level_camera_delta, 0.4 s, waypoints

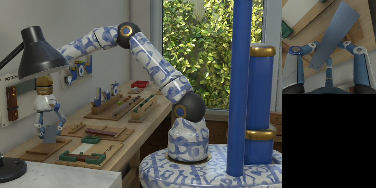R -353 466 1395, 1 100 0, -99 1 -16, 57, tips 0 -38 147, 30 18 147, -31 18 146. Camera 533, 0 22 97, 100 1 0

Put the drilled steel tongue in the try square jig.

R527488493500434499485t500507498i498496499m502495499
